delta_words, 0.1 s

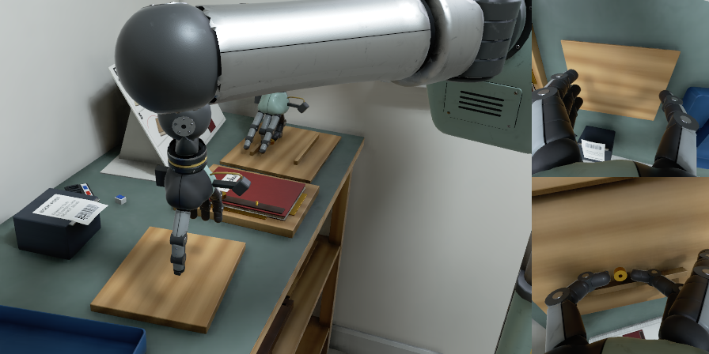R 46 643 1445, -4 99 -11, -43 -12 -89, 26, tips 0 -23 128, 23 102 129, 0 21 131, -23 102 129. L -94 544 820, 3 99 13, -22 13 -97, 118, tips 0 69 145, 23 -67 147, 0 -67 147, -23 -67 147. Base. Camera 654, 2 46 89, 100 -5 0

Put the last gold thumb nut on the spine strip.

R up 1 near 1 tipaway 0 close 8t500504501i500500500m500495500r500500500 L right 0 tipaway 0 open 1t500500500i500500500m500500500r500500500
